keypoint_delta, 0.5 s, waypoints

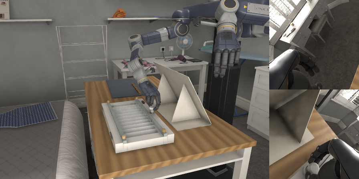R 87 413 957, 1 100 1, 65 1 -76, 20, tips 17 29 124, 24 61 124, 7 67 125, -10 43 56, -22 41 51. L 289 163 671, 0 100 0, 29 0 96, 21, tips 14 -29 124, 24 -65 126, 6 -65 125, -10 -40 66, -21 -39 60. Base. Camera 490, -1 31 95, 100 2 0

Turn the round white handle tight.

R496448498484501513516501486t495490500i500514500m500508500r500499504l500500503 L499501499501499505498499496t500500500i500500500m500500500r500500499l500500500 B500500500
